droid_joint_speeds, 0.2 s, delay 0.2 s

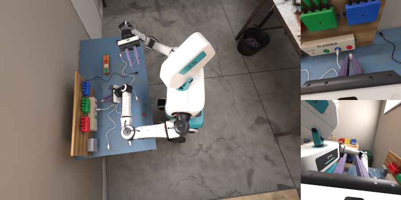R joints 63 37 -18 100 -41 88 -28, 346 -93 1171, -35 92 -15, 93 34 -10, 34. L joints 80 13 -91 95 -151 91 93, 608 34 836, 76 15 -63, 19 -98 0, 12. Torso joints 243. Base. Camera 199 414 1949, 4 -35 -94, -100 -9 -2

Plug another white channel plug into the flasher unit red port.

[0.00, 0.00, 0.00, -0.01, 0.00, 0.00, 0.00, 0.73, -0.01, -0.03, 0.00, -0.06, -0.01, 0.01, 0.02, 1.00, -0.001, 0.000, 0.000, 0.00]
